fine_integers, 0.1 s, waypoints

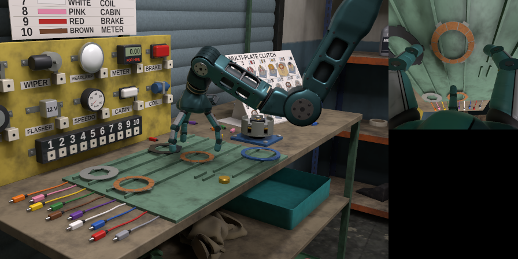R 483 139 63, 1 10 -100, -82 56 5, 130, tips 0 -74 153, 63 37 152, -64 37 153. Base. Camera -205 1055 414, 57 -78 -26, -80 -60 1
48252,13859,6272,-14377,27346,1274,13035,0,-7386,15261,6340,3660,15242,-6354,3668,15252,0,0,0

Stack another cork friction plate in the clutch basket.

48307,14652,5529,-14604,27134,1344,13071,0,-7403,15256,6381,3661,15235,-6395,3668,15245,-21,-3,4
